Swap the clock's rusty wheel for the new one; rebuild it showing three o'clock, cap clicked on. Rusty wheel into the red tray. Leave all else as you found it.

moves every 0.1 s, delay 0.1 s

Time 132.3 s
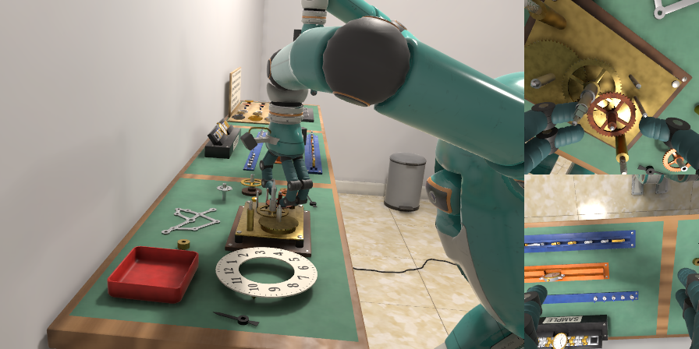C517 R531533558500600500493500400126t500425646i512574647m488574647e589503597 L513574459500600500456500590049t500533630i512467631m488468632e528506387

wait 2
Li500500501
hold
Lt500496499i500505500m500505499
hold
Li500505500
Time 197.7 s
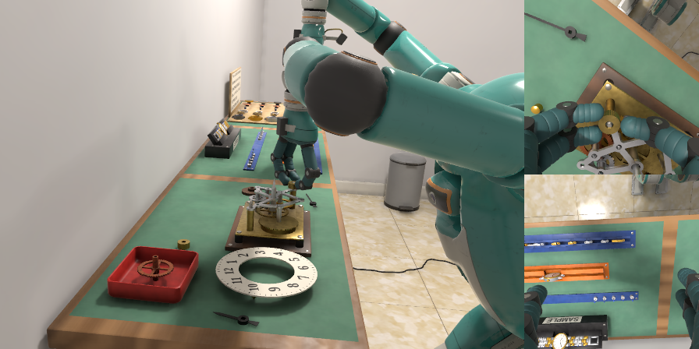C517 R531533558500600500493500400126t500425646i512574647m488574647e589503597 L519568465500600500553500415016t500517629i512484631m488484631e524515391

L500500500500445500500
L500500501500446500500i500499500e503490500
L500501501500445499500
L500499501500445500500
L500500501500445500500e503490502
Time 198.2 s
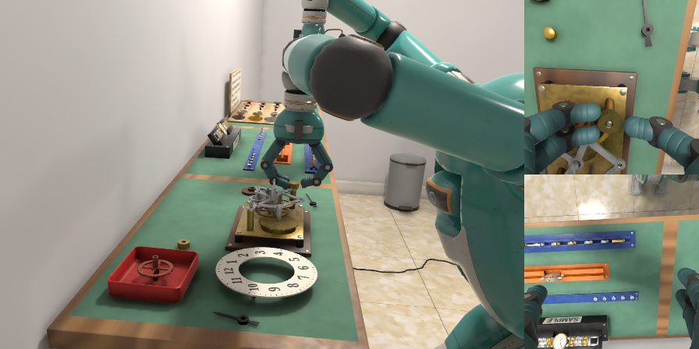C517 R531533558500600500493500400126t500425646i512574647m488574647e589503597 L519569465500600500600500502020t500519629i512482631m488482631e526511391

L500500501500446499500m500500499
L499500500500446499500e504488503
L499500500499445500500
L499499500499445500500
L499500501500446499500
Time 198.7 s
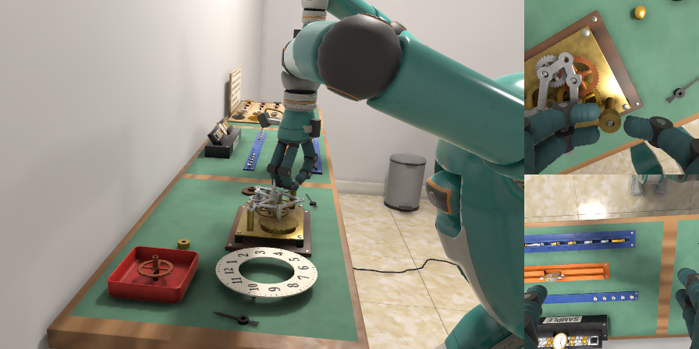C517 R531533558500600500493500400126t500425646i512574647m488574647e589503597 L519569466500600500549500587020t500519629i512482631m488482630e528505392

L500500500500446499500e504490501
L500500500500445500500
L499500500500445500500
L499500500500445499500e505488503
L499500499499445499500
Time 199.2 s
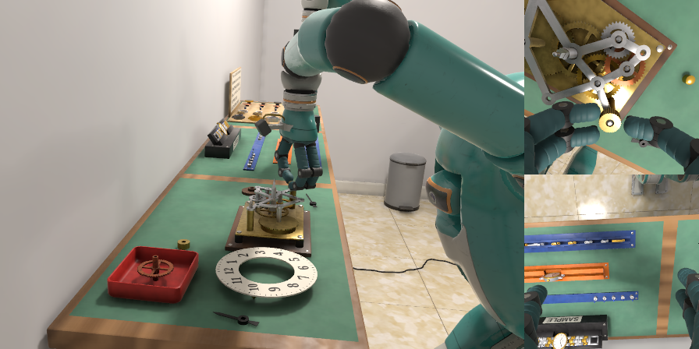C517 R531533558499600500493500400126t500425646i512574647m488574647e589503597 L519569466500600500450500587020t500519629i512482631m488482630e529500393

L500500499499445500500
L500500499500445500500e506489502
L500499500500445500500
L500500499500445499500e507487504
L500500499500445499500
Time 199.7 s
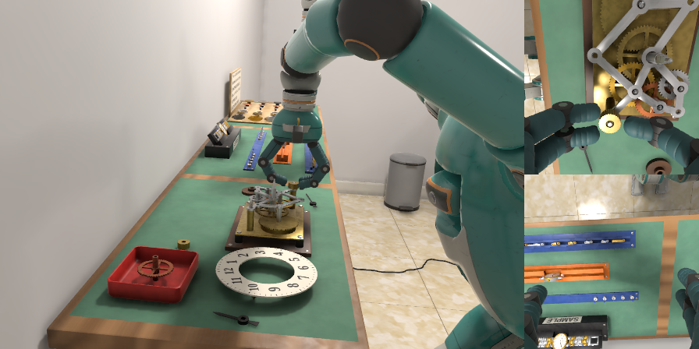C517 R531533558500600500493500400126t500425646i512574647m488574647e589503597 L518568465500600500400500500020t500519629i512482631m488482630e533493394

L500500500500446500500
L500500500500445500500
L501500499500445499500e509485507
L501500499500445499500
L501500500500447500500
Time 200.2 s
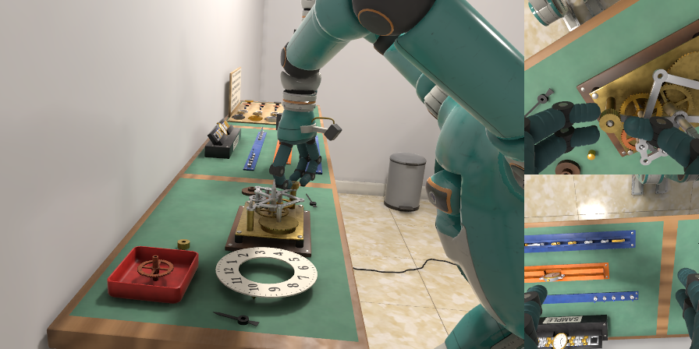C517 R531533558500600500493500400126t500425646i512574647m488574647e589503597 L519569465500600500449500414020t500519629i512482631m488482630e537486397

L500500500500460500500
L500499500500474500500e507491507
L500500500500487500500
L500500500500496500500
hold
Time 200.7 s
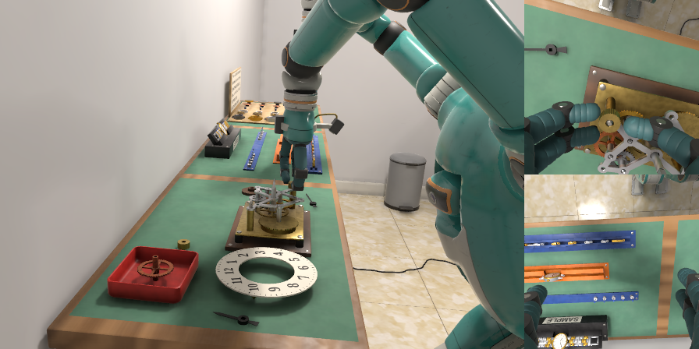C517 R531533558500600500493500400126t500425646i512574647m488574647e589503597 L519568465500600500512500401020t500519629i512482631m488482630e541480400

hold
L500500500500501500500t500495500i500505500m500505500
L500500500500502500500
L500500500500505500500i500505500
L500500500500510500500t500502500i500505500m500505500
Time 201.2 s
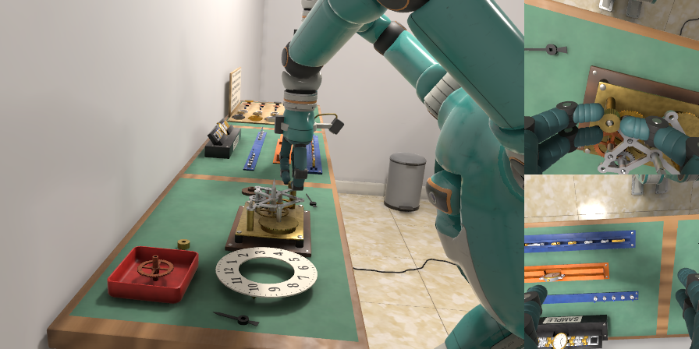C517 R531533558499600500493500400126t500425646i512574647m488574647e589503597 L519568465500600500510500400013t500516629i512486631m488486630e541480400

L500500500500519500500t500501500i500501500m500501500
L500501500500529500500t500498498i500502498m500501499
L500501500500542500500t500495497i500503497m500502498
L500500500500552500500t500496498i500503498e492512494
L499500500500556501500t500498499i500502499
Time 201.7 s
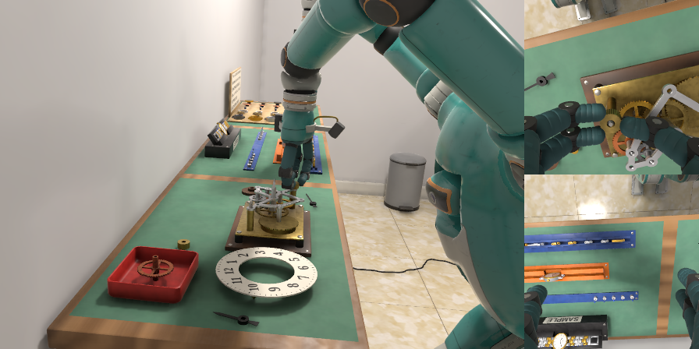C517 R531533558500600500493500400126t500425646i512574647m488574647e589503597 L519569465500600500455500411012t500516628i512487630m488487630e538485398

L500500500500558501500t500498499i500503499
L500500500500559501500t500497499
L500500500500559500500i500504498m500503498e493512496
L500500501500559500500t500495498i500505498m500504498
L500500501500558501500
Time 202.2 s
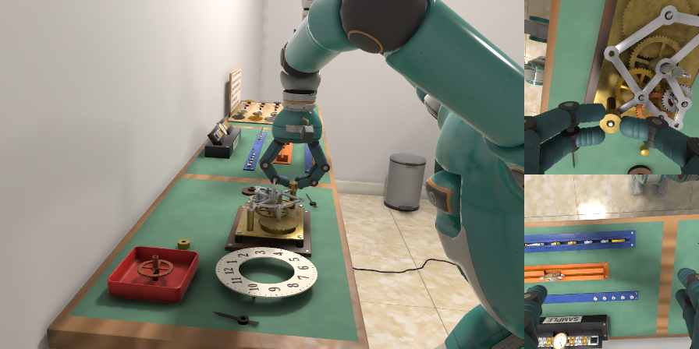C517 R531533558499600500493500400126t500425646i512574647m488574647e589503597 L518569465500600500400500499012t500516629i512487630m488487630e533492395

L500500501501558501500
L500500501500559500500e494512498
L500500501500559500500
L501500501501558501500
L501500500501558501500e496510497
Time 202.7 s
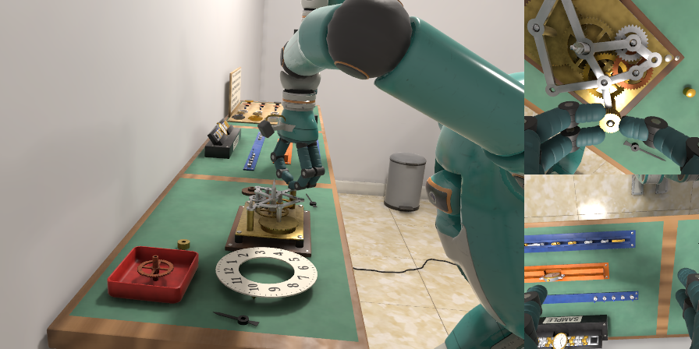C517 R531533558499600500493500400126t500425646i512574647m488574647e589503597 L519568466500600500455500589011t500515629i512487631m488487630e530499393

L501501500500558500500
L501501500500558500500
L501501500501558500500e497509498
L501501500501558501500
L501500500500558501500
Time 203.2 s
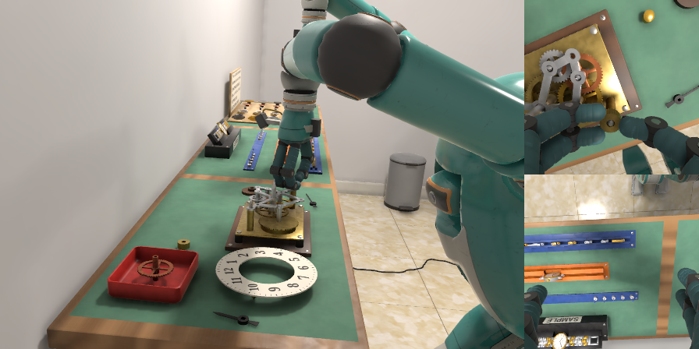C517 R531533558500600500493500400126t500425646i512574647m488574647e589503597 L519569466500600500559500581011t500515629i512487631m488487630e528505392

L501500500500558500500
L501501500500558500500e497509499
L501501499501559500500
L501501499500559500500
L501501499500559501500e498507500
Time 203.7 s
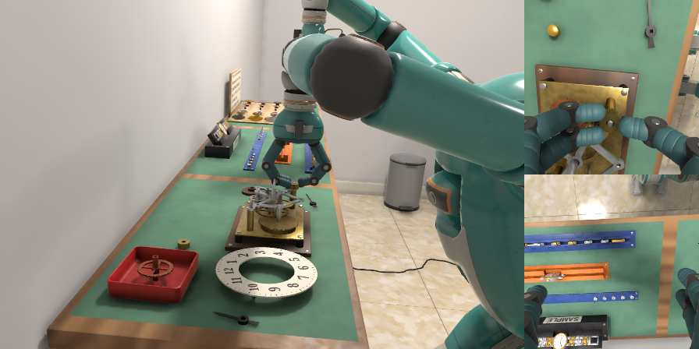C517 R531533558500600500493500400126t500425646i512574647m488574647e589503597 L519569465500600500599500483011t500515629i512486631m488487630e526511391

L501501499500558501500
L500501499500558500500
L500501499500556500500
L500501500500543500500e499504499
L501500500500529500500
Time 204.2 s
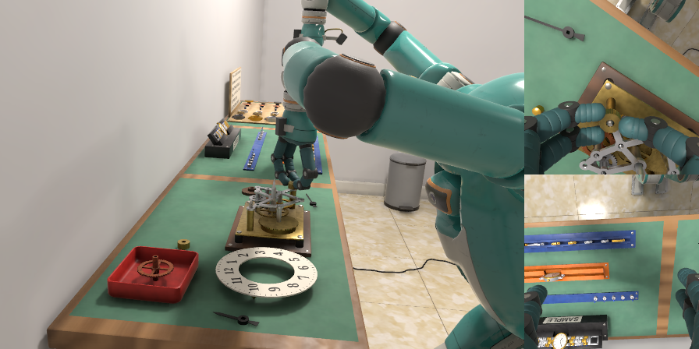C517 R531533558500600500493500400126t500425646i512574647m488574647e589503597 L519569465500600500534500406011t500515629i512486631m488487630e524516391

L501500500500515500500
hold
hold
L501500500500498500500t500498499i500504498m500504498
L501500500500494500500t500499500i500501500m500501500
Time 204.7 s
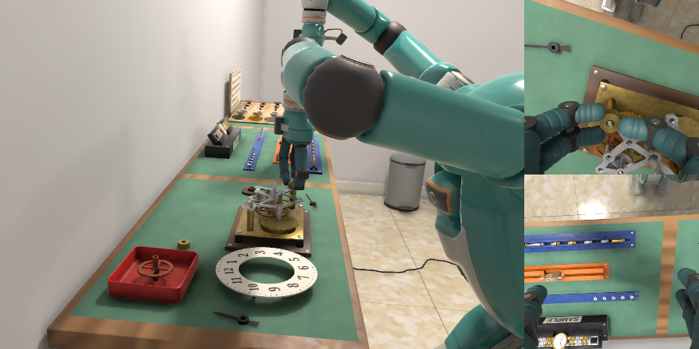C517 R531533558500600500493500400126t500425646i512574647m488574647e589503597 L519569465500600500515500401011t500515629i512487631m488487630e524516391

L501500500500484500500t500501500i500499500m500499500
L501500500500473499500t500502500i500497500m500498500
L501501500499460499500t500504500i500496500m500497500
L500501500499450500500t500503500
L500500500500445500500t500501500m500498500e503489501
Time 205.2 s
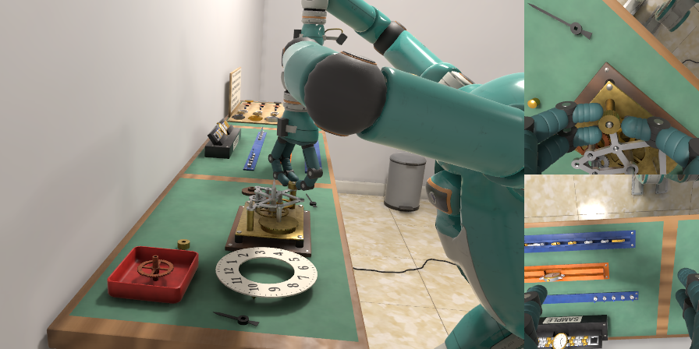C517 R531533558500600500493500400126t500425646i512574647m488574647e589503597 L519569465500600500561500420017t500518629i512484631m488484631e524515391

L500499500500444500500i500498500
L500499500500445499500
L500500501500445499500t500500501e503490501
L500500501500445500500
L500500501500445500500
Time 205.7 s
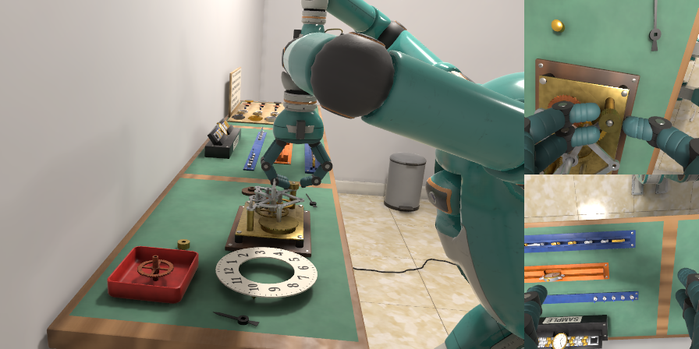C517 R531533558500600500493500400126t500425646i512574647m488574647e589503597 L519569465500600500599500513020t500519629i512482631m488482631e526510391

L500500501500445499500e503491501
L499500501500445499500
L499500500499445499500
L500500500499445499500e504489502
L500500500500445500500
